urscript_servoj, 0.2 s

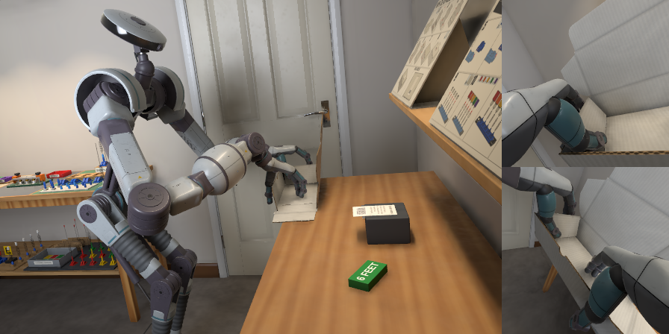R joints 63 41 -56 121 36 -70 34, 615 -38 23, -1 4 -100, 85 53 2, 101, tips 22 -2 153, 30 118 155, 6 119 155. L joints 38 37 -38 128 -21 -79 74, 659 180 54, 50 2 -87, -80 -37 -47, 60, tips 43 -15 153, 27 -100 155, 6 -92 154. Torso joints 449. Base. Camera 872 -1488 495, -24 94 -23, 97 22 -13
servoj([1.0993, 0.7120, -0.9687, 2.1134, 0.6256, -1.2268, 0.5898]) # right
rq_move(39) # right
set_thumb([0.022, -0.002, 0.153]) # right
set_index([0.030, 0.118, 0.155]) # right
set_middle([0.006, 0.119, 0.155]) # right
servoj([0.6676, 0.6469, -0.6651, 2.2355, -0.3642, -1.3860, 1.2912]) # left
rq_move(126) # left
set_thumb([0.043, -0.015, 0.153]) # left
set_index([0.027, -0.100, 0.155]) # left
set_middle([0.006, -0.092, 0.154]) # left
set_torso([0.449])
set_base([0.000, 0.000, 0.0000])

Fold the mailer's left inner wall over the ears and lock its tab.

servoj([1.1152, 0.6952, -0.9812, 2.0653, 0.6938, -1.2653, 0.5733]) # right
rq_move(73) # right
set_thumb([0.021, -0.001, 0.153]) # right
set_middle([0.006, 0.110, 0.158]) # right
servoj([0.6505, 0.7437, -0.6757, 2.2330, -0.3357, -1.2106, 1.2716]) # left
rq_move(162) # left
set_thumb([0.023, -0.032, 0.152]) # left
set_index([0.030, -0.085, 0.153]) # left
set_middle([0.006, -0.091, 0.153]) # left
set_torso([0.448])
set_base([0.000, 0.000, 0.0003])
